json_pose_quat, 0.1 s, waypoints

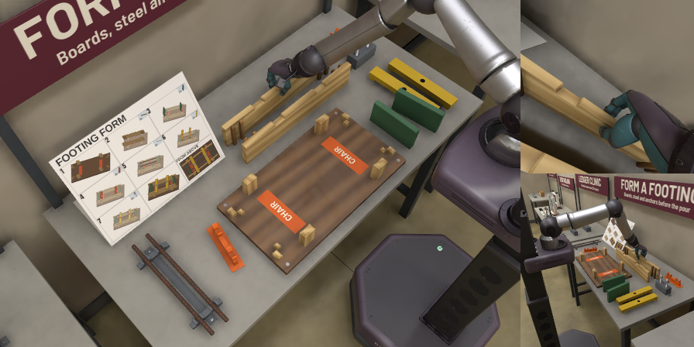R 703 88 893, 0 0 -100, 100 0 0, 13, tips 15 34 123, 22 62 125, 6 62 125, -10 41 58, -22 40 53. Base. Camera -44 867 2154, 38 -35 -85, -69 -72 -1
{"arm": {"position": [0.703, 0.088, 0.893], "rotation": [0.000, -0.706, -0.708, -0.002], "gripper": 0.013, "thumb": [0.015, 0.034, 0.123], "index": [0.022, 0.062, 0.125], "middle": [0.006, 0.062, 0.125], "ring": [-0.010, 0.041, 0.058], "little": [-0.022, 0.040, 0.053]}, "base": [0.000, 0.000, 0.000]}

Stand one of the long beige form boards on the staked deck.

{"arm": {"position": [0.703, 0.088, 0.973], "rotation": [0.000, -0.707, -0.708, 0.001], "gripper": 0.000, "thumb": [0.019, 0.068, 0.106], "index": [0.020, 0.043, 0.118], "middle": [0.005, 0.045, 0.116], "ring": [-0.011, 0.042, 0.056], "little": [-0.022, 0.041, 0.051]}, "base": [0.000, 0.001, 0.000]}
